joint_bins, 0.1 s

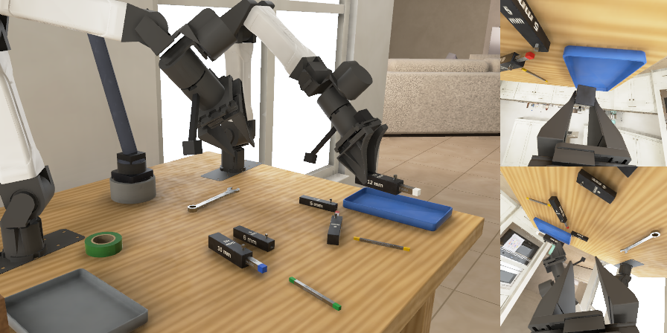R joints 43 -10 113 37 68 -68, 315 -28 172, 19 68 -71, -82 -28 -49, 39. L joints 8 -1 128 6 88 -6, 452 247 69, 72 -13 -68, 22 97 5, 26. Camera 780 -692 380, -53 80 -29, 83 56 2

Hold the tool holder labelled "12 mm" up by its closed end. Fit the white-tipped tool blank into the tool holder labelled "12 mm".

128 128 128 128 128 128 131 124 136 128 123 129 134 54
